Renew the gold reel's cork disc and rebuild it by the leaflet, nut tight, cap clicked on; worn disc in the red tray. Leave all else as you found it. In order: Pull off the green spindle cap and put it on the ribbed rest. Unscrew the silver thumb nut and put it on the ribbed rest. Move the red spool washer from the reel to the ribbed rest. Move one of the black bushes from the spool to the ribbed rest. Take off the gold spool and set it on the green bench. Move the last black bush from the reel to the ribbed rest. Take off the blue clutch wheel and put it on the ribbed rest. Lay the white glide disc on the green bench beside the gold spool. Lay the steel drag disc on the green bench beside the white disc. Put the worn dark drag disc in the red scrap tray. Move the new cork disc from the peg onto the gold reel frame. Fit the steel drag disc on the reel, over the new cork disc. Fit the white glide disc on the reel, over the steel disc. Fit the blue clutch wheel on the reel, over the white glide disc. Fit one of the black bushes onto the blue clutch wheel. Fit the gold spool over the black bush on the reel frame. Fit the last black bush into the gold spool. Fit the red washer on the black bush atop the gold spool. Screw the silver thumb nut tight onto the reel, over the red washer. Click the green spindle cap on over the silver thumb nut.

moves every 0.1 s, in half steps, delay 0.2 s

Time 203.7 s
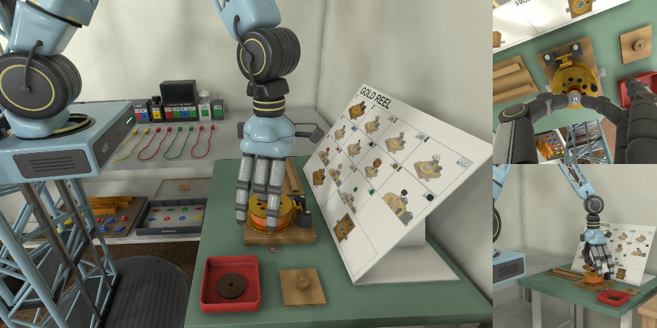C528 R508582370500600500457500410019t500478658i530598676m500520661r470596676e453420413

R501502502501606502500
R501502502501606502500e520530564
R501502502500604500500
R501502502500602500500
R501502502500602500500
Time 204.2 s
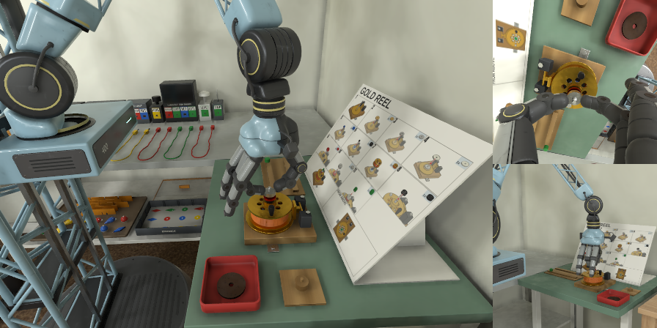C528 R508582370500600500400500491019t500477658i530598676m500519661r470596676e457427430

R501502502500596500500t500508495m500486493
R501502502500572500500t500503499m500495498
R501502502500544500500t500499500m500501500
R503502501500520500500
Rt500498500
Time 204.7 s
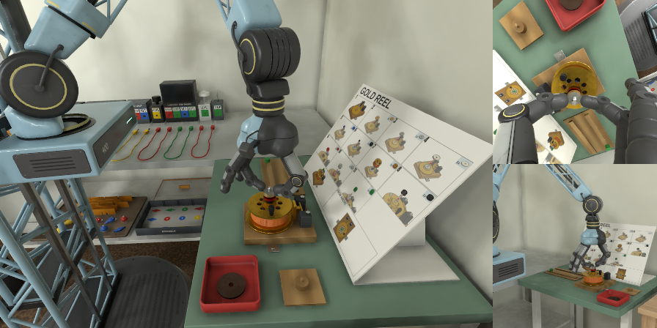C528 R508582370500600500419500558019t500477658i530598676m500519661r470596676e460434441

R500502500500500500500m500502500
R499502498t500497500m500503500
hold
Rt500499500i500508496r500508496
R500500500500494500500i500516491r500518490
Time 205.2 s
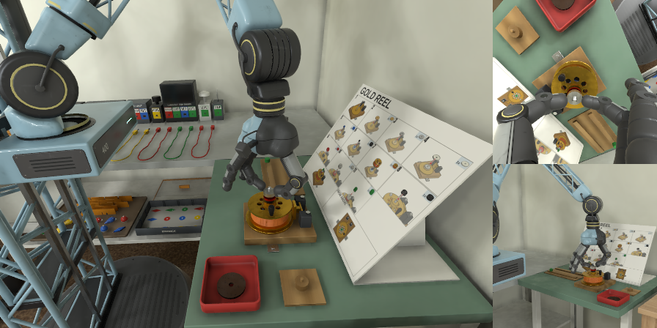C528 R508582370500600500420500560024t500475658i530598676m500523660r470596676e461434441

R500500500500460500500i500520487r500520488
R499498498500422500500t500501500i500516489m500499500r500519488
R499498498500400500500i500509492r500513490
R500498500500396500500i500509493r500509493
R501500502498396501500i500506494
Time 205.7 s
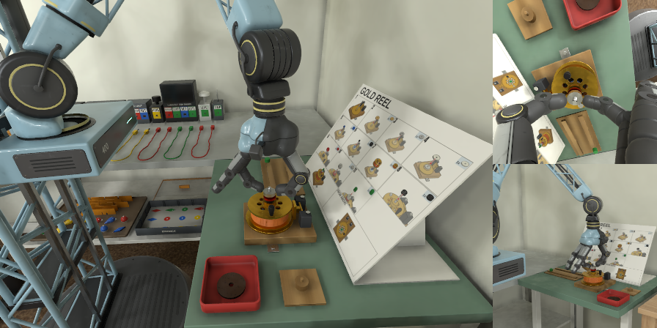C528 R508582370500600500402500520025t500475658i530618663m500523660r470619662e459430434

R500498500498394501500i500505496r500503497
R500498500500394500500r500501499
R500500500500394500500
R499500498500394500500
R500500500500392500500e488482452
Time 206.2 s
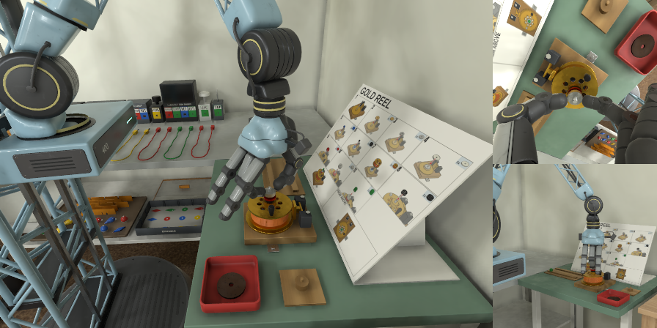C528 R508582370500600500426500433024t500475658i530625657m500522660r470625657e455423420

R499498498500392500500
R500500500500392500500
R498500501500394500500
R500500500500394500500
R500498500500392500500
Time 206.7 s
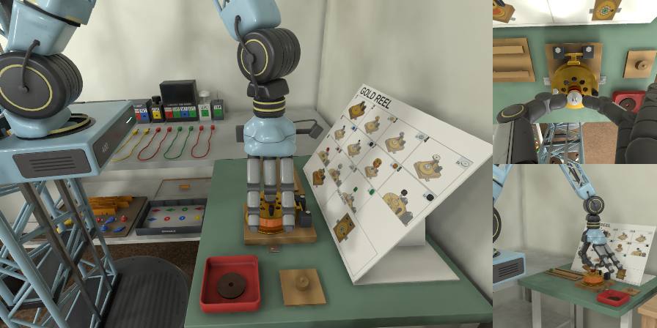C528 R508582370500600500513500401024t500475658i530625657m500522660r470625657e452419407

R500500500500392500500
R500500500500392500500
R500500500500392500500
R500498500500390500500
R498500501500388500500
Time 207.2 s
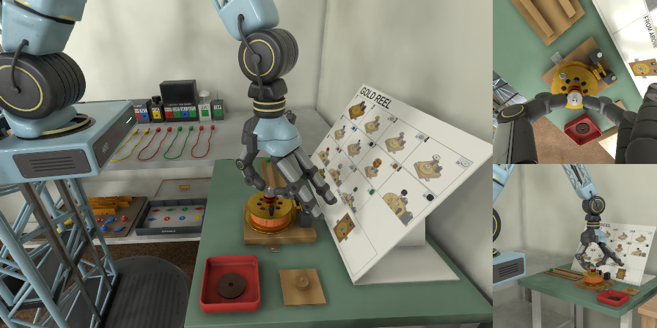C528 R508582370500600500589500454024t500475658i530625657m500522660r470625657e449417396

R498500501498388501500
R500500500498388501500
R500500500500388500500
R499500498500386500500
R499500498500388500500
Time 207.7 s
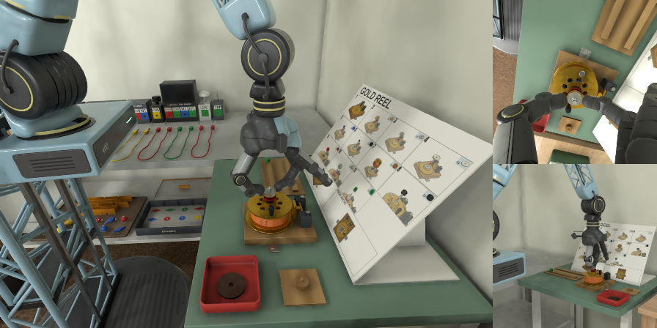C528 R508582370500600500587500550024t500475658i530625657m500522660r470625657e446416385

R500500500500390500500
R500500500500392500500
R500500500500392500500
R500500500500392500500
R500500500500394500500
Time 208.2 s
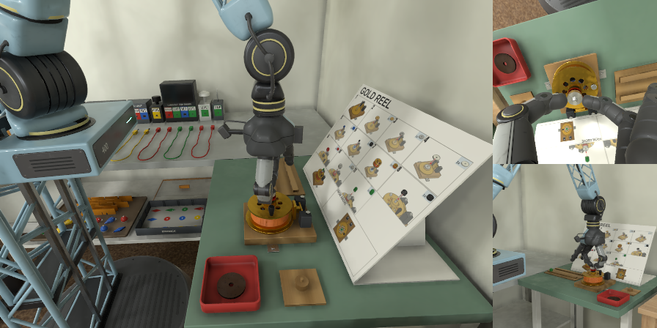C528 R508582370500600500516500599024t500475658i530625657m500522660r470625657e444416376

R500500500498394501500t500501500m500499500
R500500500500416500500t500504500m500495500
R500500500500444500500t500505500
R500500500500474500500t500505500m500495500
Rt500501500m500500499
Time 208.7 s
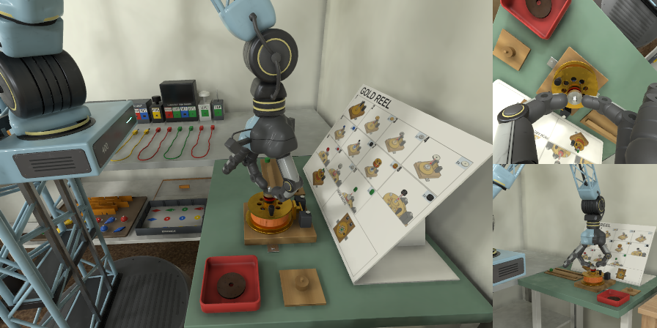C528 R508582370500600500436500577020t500477658i530625657m500520660r470625657e441418365

Rt500504497i500499501m500491495r500498502
Rt500510493i500496504m500481489r500493506
R498502501500500500500t500516490i500492507m500472483
R500500500500512500500i500491507m500472483r500493506
R500500500500550500500t500517489i500492506m500471482r500492506
